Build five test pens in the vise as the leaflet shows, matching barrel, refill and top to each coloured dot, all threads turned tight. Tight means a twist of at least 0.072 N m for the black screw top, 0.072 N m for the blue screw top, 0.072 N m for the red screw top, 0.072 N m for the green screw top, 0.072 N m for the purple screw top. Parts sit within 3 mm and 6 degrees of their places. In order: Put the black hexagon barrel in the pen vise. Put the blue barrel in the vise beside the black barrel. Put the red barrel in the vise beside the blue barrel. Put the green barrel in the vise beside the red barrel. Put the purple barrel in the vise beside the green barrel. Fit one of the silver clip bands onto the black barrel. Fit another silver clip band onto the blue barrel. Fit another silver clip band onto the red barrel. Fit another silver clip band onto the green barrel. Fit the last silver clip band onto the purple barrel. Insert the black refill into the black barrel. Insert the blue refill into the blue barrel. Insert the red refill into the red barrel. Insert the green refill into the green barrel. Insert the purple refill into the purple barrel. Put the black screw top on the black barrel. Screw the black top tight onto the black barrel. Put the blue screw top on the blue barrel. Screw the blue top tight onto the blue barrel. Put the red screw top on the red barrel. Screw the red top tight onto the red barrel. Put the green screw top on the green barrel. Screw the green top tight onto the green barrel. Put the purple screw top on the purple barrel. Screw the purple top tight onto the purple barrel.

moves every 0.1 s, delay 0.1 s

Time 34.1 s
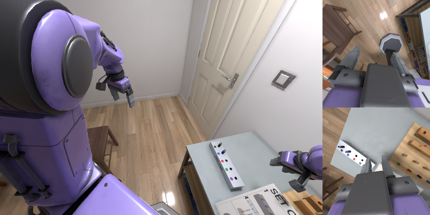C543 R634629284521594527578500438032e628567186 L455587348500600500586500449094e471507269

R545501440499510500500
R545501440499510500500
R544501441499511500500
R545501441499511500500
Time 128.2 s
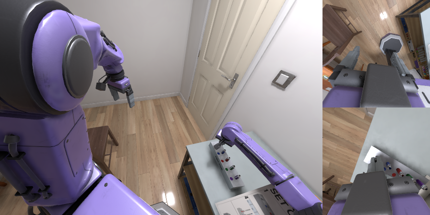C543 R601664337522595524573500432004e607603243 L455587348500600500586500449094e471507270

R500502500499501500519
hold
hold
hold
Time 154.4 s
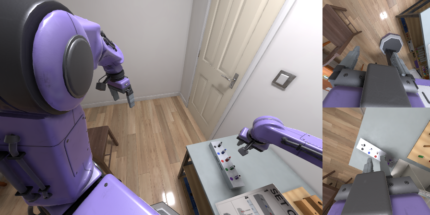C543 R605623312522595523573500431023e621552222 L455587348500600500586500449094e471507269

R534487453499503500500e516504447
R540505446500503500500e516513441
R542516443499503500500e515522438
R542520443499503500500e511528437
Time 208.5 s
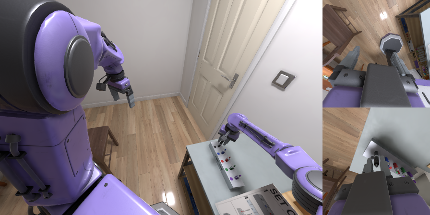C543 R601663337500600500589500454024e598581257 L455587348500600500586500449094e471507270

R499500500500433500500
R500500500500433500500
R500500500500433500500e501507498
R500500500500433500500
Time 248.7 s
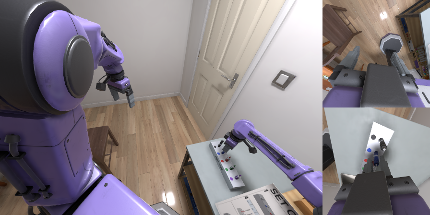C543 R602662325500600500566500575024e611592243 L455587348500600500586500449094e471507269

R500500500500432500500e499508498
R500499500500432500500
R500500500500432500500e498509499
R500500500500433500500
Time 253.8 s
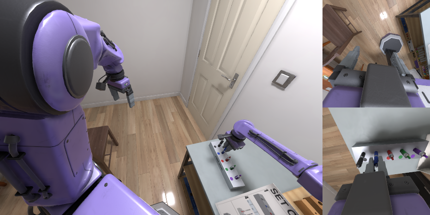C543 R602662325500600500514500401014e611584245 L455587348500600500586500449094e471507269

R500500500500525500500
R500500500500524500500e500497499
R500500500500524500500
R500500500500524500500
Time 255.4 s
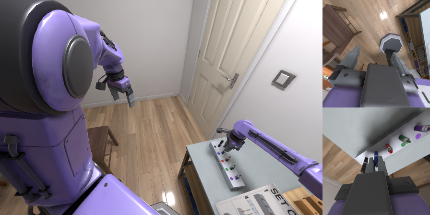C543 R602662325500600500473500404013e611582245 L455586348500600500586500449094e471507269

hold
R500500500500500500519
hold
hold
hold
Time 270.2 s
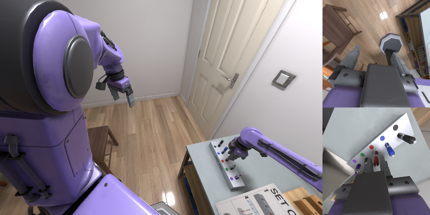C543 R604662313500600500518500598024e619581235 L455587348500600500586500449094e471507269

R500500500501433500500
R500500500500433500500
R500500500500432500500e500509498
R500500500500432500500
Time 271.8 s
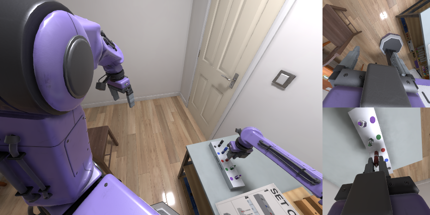C543 R604662313500600500400500507014e619587233 L455586348500600500586500449094e471507269

R500500500500500500495
hold
hold
R500500500500504500500
R500500500500522500500e500500499
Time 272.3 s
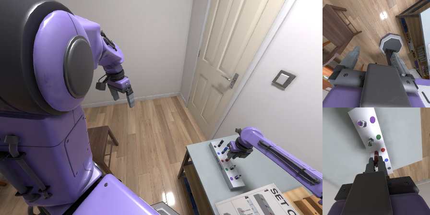C543 R604662313500600500400500508014e619587233 L455587348500600500586500449094e471507269

R500500500500543500500
R500500500500559500500e500495501
R500500500500565500500
R500500500500567500500e500492502
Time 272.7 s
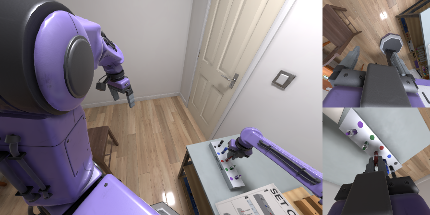C543 R604662313500600500420500560014e619586233 L455587348500600500586500449094e471507270

R500500500500567500500
R500500500500568500500e500492501
R500500500500567500500
R500500500500568500500e499493504
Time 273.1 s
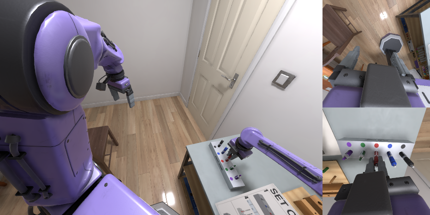C543 R604662313500600500486500599014e619583234 L455587348500600500586500449094e471507269

R500500500500567500500
R500500500500567500500
R500500500500567500500e498490505
R500500500500567500500
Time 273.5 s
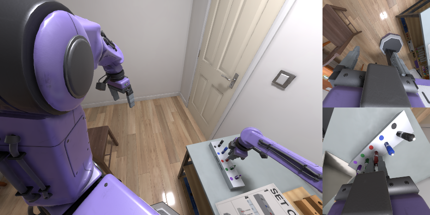C543 R604662313500600500559500581014e618579235 L455587348500600500586500449094e471507269

R500500500500568500500e498492504
R500500500500568500500
R500500500500568500500e497490505
R500500500500567500500
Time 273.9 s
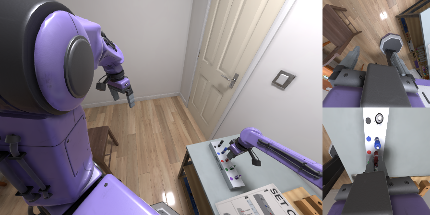C543 R604662313500600500599500515014e618576237 L455587348500600500586500449094e471507270

R500500500500567500500e497490504
R500500500500567500500
R500500500500567500500
R500500500500567500500e495487505
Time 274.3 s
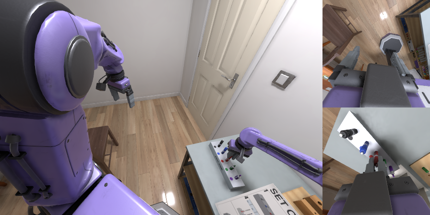C543 R604662313500600500581500442014e616571238 L455587348500600500586500449094e471507270

R500500500500567500500
R500500500500568500500e495490505
R500500500500567500500
R500500500500568500500
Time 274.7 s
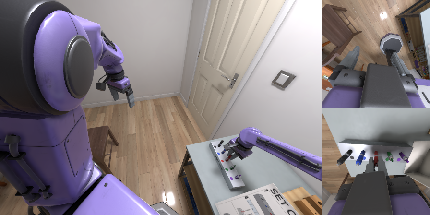C543 R604662313500600500517500401014e614567240 L455587348500600500586500449094e471507269

R500500500501564500500e493486506
R500500500500546500500
hold
R500500500500508500500
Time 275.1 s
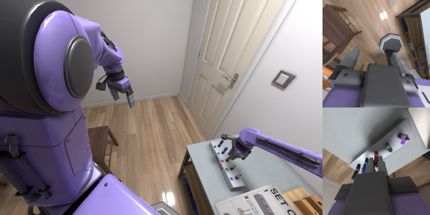C543 R604662313500600500459500409014e613564242 L455587348500600500586500449094e471507269

hold
hold
hold
R500500500500499500510
hold
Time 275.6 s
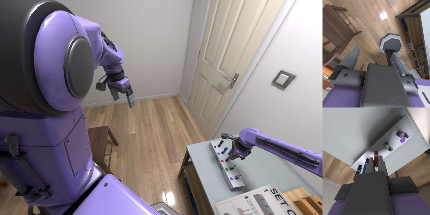C543 R604662313500600500458500409014e612563242 L455587348500600500586500449094e471507269

hold
hold
R500500500500489500500
R500500500500468500500
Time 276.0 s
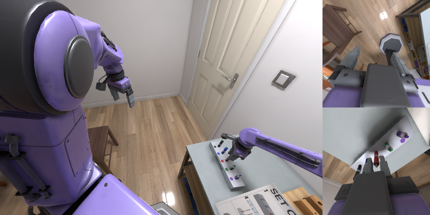C543 R604662313500600500460500408024e612564242 L455587348500600500586500449094e471507269

R500500500500448500500e507512494
R499500500500437500500
R500500500500433500500e508516493
R500500500500433500500
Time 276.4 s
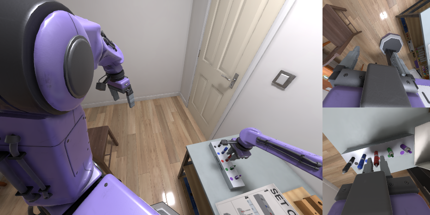C543 R604662313500600500523500403024e615567240 L455587348500600500586500449094e471507269

R500500500500433500500e507516493
R500500500500433500500
R500500500500433500500
R500500500500433500500e504513496
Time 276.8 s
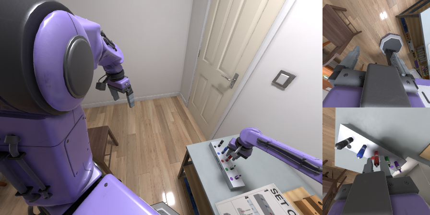C543 R604662313500600500585500447024e617572238 L455587348500600500586500449094e471507269

R500500500500433500500
R500500500500432500500e504514495
R500500500500432500500
R500500500500433500500e503513495 Le500500500
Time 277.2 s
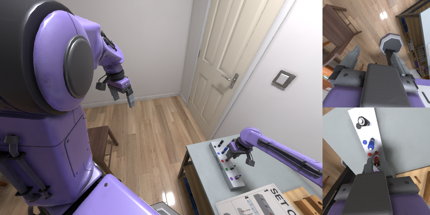C543 R604662313500600500597500522024e618576236 L455586348500600500586500449094e471507269

R500500500500433500500
R500500500500433500500e502513496
R500500499500433500500
R500500500500433500500
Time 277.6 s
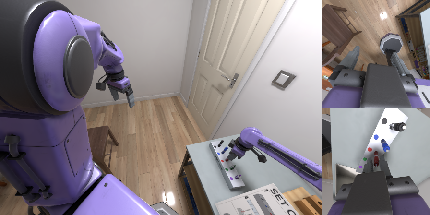C543 R604662313500600500554500584024e619580235 L455587348500600500586500449094e471507269

R500500500500433500500e501510497
R500500500500432500500
R500500500501432500500e501513497
R500500500501433500500
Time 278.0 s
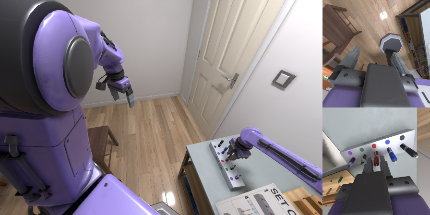C543 R604662313500600500479500598024e619583234 L455586348500600500586500449094e471507269

R500501499500433500500
R500500500500433500500e500508498
R500499500500433500500
R500500500500433500500e500512497
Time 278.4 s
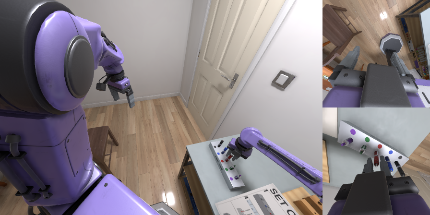C543 R604662313500600500416500555024e619586234 L455587348500600500586500449094e471507269

R500500500501444500500
R500500500501465500500
hold
R500500500500496500500
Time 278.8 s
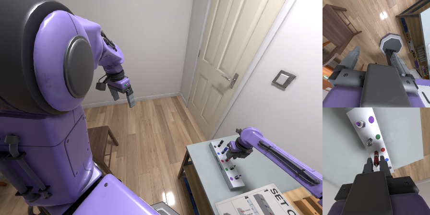C543 R604662313500600500400500508024e619588233 L455587348500600500586500449094e471507269

hold
hold
hold
R500500500500501500494
hold
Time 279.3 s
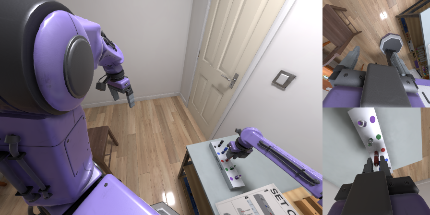C543 R604662313500600500400500507024e619588233 L455587348500600500586500449094e471507269

hold
R500499500500500500494
hold
R500499500500500500495
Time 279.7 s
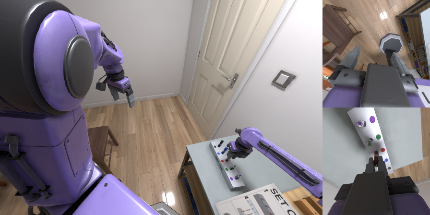C543 R604662313500600500400500508014e619588233 L455587348500600500586500449094e471507269

hold
hold
R500500500500503500500
R500500500500521500500
R500500500500543500500e500496501
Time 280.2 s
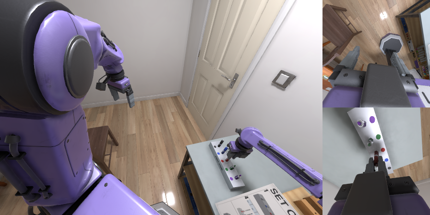C543 R604662313500600500401500513014e619588233 L455587348500600500586500449094e471507269

R500500500500560500500
R500500500500566500500
R500500500500567500500e500492502
R499500500500567500500
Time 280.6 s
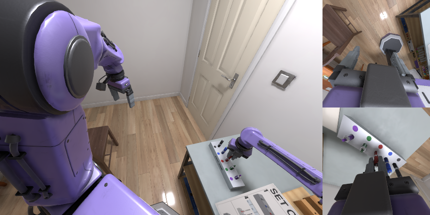C543 R604662313500600500433500575014e619585234 L455587348500600500586500449094e471507270

R499500500500567500500e500493501
R499500500500567500500
R499500500500567500500e499492503
R500500500500567500500
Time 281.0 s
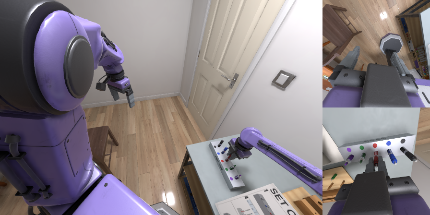C543 R604662313500600500505500600014e619582234 L455587348500600500586500449094e471507270

R500500500500567500500e499490502
R500500500500567500500
R500500500500568500500e499492502
R500500500500568500500
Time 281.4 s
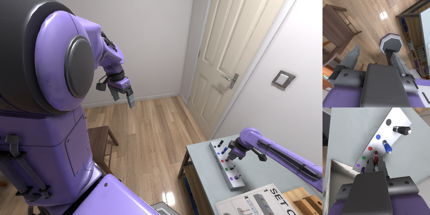C543 R604663313500600500574500568014e618578236 L455587348500600500586500449094e471507270

R500500500500568500500
R500500500500567500500e498490503
R500500500500567500500
R500500500500567500500
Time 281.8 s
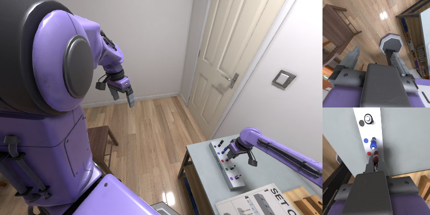C543 R604662313500600500600500496014e617575237 L455587348500600500586500449094e471507269

R500500500501567500500e497488504
R500500500501567500500
R500500500500567500500
R500500501500568500500e494487506
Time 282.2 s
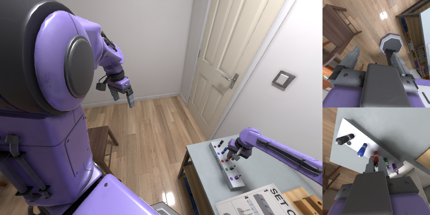C543 R604663313500600500569500427014e616571239 L455587348500600500586500449094e471507270

R500500500500568500500
R500499500500568500500e494488506
R500500500501567500500
R500500500500563500500e493488506
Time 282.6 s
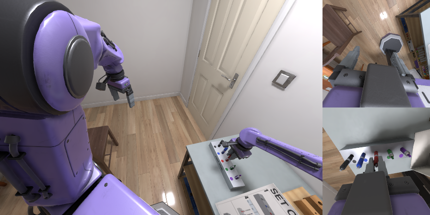C543 R604662313500600500487500401014e614566241 L455587348500600500586500449094e471507269

R500499500500545500500
R500499500500525500500
hold
hold
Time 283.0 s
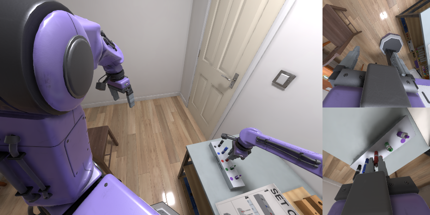C543 R604662313500600500458500409014e612563242 L455587348500600500586500449094e471507269

hold
hold
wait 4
R500499500500500500510
hold
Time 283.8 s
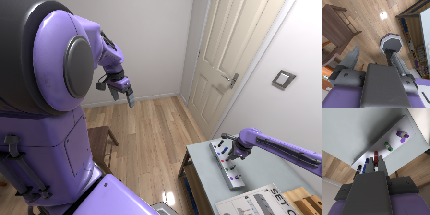C543 R604662313500600500458500409015e612563242 L455587348500600500586500449094e471507269

hold
hold
R500500500500488500500
R500500500500467500500e505508496
R500500500500448500500
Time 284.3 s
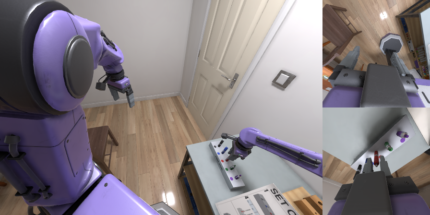C543 R604662313500600500463500407024e613564241 L455587348500600500586500449094e471507269

R500500499500437500500e509515492
R500500499500434500500
R500500499500433500500e507515494
R500500500500432500500
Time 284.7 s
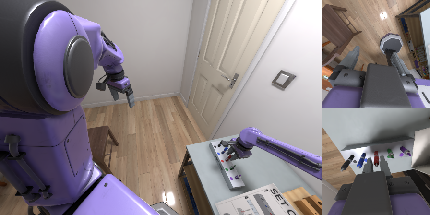C543 R604662313500600500532500405024e615569239 L455587348500600500586500449094e471507269

R500501500500432500500e505514495
R500500500500432500500
R500500500500433500500e505515494
R500500500500433500500
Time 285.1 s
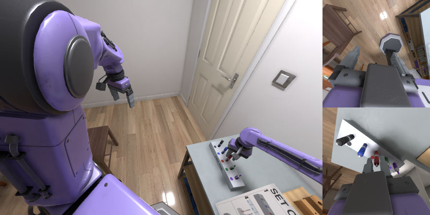C543 R604662313500600500590500456024e617573237 L455587348500600500586500449094e471507269

R500500500500433500500
R500500500500433500500e503512496 Le500500500
R500500500500433500500
R500501500500433500500e503514496 Le500500500
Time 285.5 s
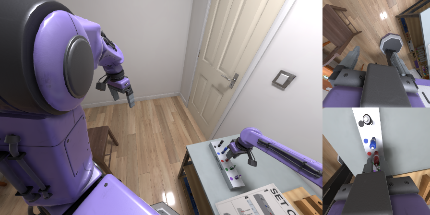C543 R604662313500600500595500532024e618577236 L455587348500600500586500449094e471507269

R500500500500433500500
R500500500500433500500e502513495
R500500500500433500500
R500500500500433500500
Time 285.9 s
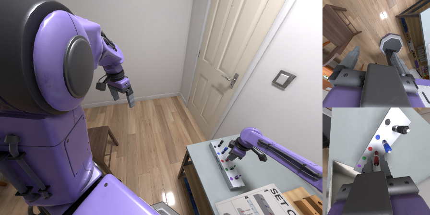C543 R604662313500600500545500589024e619581235 L455587348500600500586500449094e471507269

R500500500501432500500e501509498
R500500500501432500500
R500500500501432500500e501511497
R500500500500433500500
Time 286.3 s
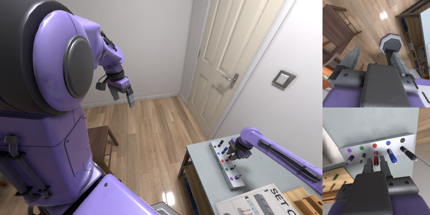C543 R604662313500600500469500595024e619584234 L455587348500600500586500449094e471507269

R500500500500433499500e500511497
R500500500500433500500
R500500500500433500500e500510497
R500500500500444500500
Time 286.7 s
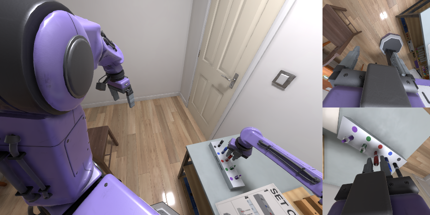C543 R604662313500600500411500546024e619587233 L455587348500600500586500449094e471507269

R500500499500465500500
hold
hold
hold
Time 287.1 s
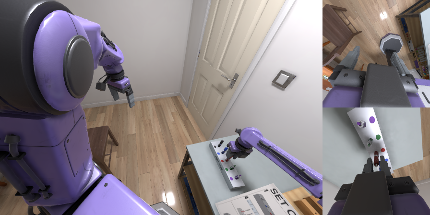C543 R604662313500600500400500507024e619588233 L455587348500600500586500449094e471507269

hold
R500500500500500500476
hold
hold
hold
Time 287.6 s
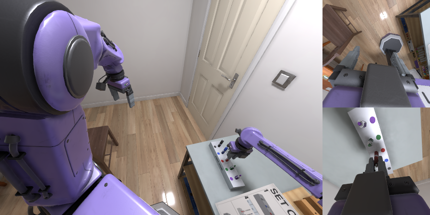C543 R604662313500600500400500507013e619588233 L455587348500600500586500449094e471507269

R500500500500512500500
R500500500500532500500e500498501
R500500500500552500500
R500500500500562500500e500494502
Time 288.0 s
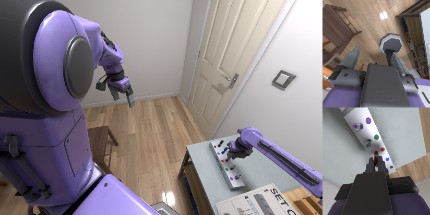C543 R604662313500600500406500535013e619587233 L455587348500600500586500449094e471507269

R500500500500566500500
R500500500500566500500e500492502
R500500500500567500500
R500500500500566500500e499492504
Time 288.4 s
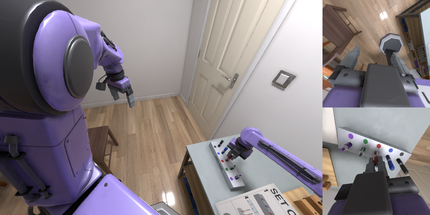C543 R604662313500600500456500590013e619584234 L455587348500600500586500449094e471507269

R500500500500566500500
R500500500500566500500e499493504
R500500500500567500500
R500500500500567500500e499492503
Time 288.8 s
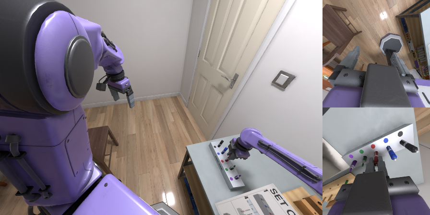C543 R604662313500600500531500595013e619581235 L455587348500600500586500449094e471507269

R500500500500567500500
R500500500500566500500e498491504
R500500500500566500500
R500500500500566500500e497490504
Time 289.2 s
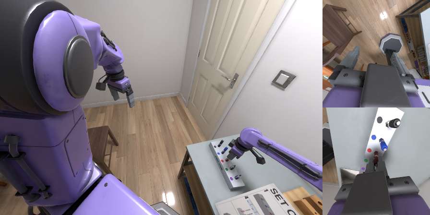C543 R604662313500600500588499547013e618578236 L455587348500600500586500449094e471507269

R500500500500567500500
R500500500500567500500e497489504
R500500500500566501500
R500500500500566501500e497491504
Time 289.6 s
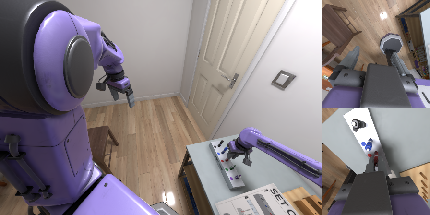C543 R604663313501600500596500472013e617574237 L455587348500600500586500449094e471507270

R499500500500563501500
R499500500500558500500
R499500500500551500500e496490504
R499500500500544500500
